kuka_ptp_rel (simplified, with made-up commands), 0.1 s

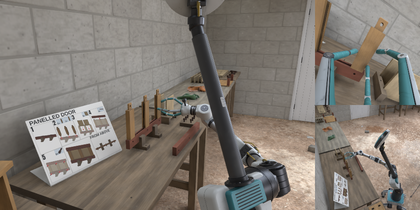R joints 94 40 -37 61 -66 38 -142, 1001 -228 987, 80 60 -2, 60 -80 -3, 66, tips 0 -43 200, 33 19 200, -33 19 199. Torso joints 56. Base. Camera -297 533 1439, 84 -47 -28, -49 -87 0

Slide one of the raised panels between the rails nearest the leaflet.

PTP_REL {A1 -0.26, A2 1.44, A3 -0.49, A4 1.38, A5 0.96, A6 -0.34, A7 0.33}
GRIP(49.8)
SET_thumb({thumb_x 0.0, thumb_y 2.8, thumb_z 0.0})
